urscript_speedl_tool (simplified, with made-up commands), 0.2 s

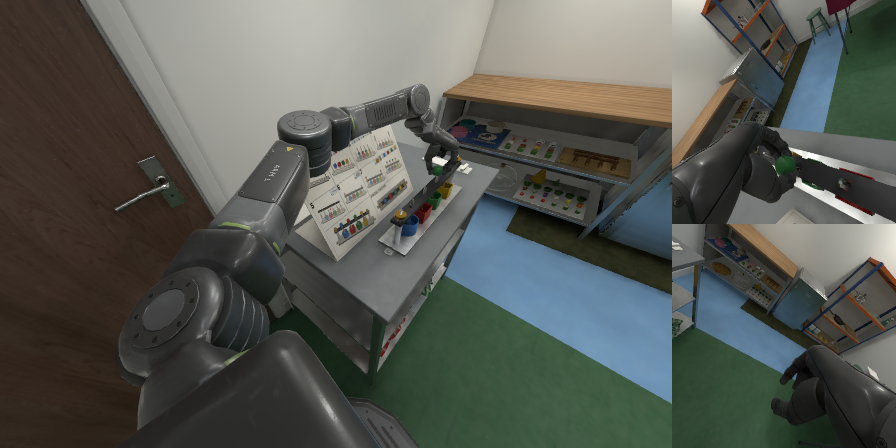R 570 198 -88, 0 100 1, 77 -1 64, 12, tips 14 28 125, 15 66 126, 6 43 74, -10 41 66, -22 39 60. L 275 377 591, 2 100 4, -100 3 -5, 19, tips 14 -31 124, 23 -64 124, 6 -65 124, -10 -43 55, -22 -42 51. Base. Head 50 41. Camera 521, -5 70 71, 100 8 0

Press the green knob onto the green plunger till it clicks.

right: speedl(in_tool([0.000, 0.000, 0.000, 0.00, 0.00, 0.00]), a=5)
right: rq_move(224)
right: set_thumb([0.000, 0.000, 0.000])
right: set_index([0.000, 0.000, 0.000])
right: set_middle([0.000, 0.000, 0.000])
right: set_ring([0.000, 0.000, 0.000])
right: set_little([0.000, 0.000, 0.000])
left: speedl(in_tool([0.000, -0.002, -0.027, 0.00, 0.00, 0.00]), a=5)
left: rq_move(245)
left: set_thumb([-0.002, 0.016, 0.014])
left: set_index([0.001, -0.011, 0.005])
left: set_middle([0.002, -0.007, 0.004])
left: set_ring([0.000, 0.000, 0.000])
left: set_little([0.000, 0.000, 0.000])
set_base([0.000, 0.000, 0.00])
set_head([0.00, 0.00])
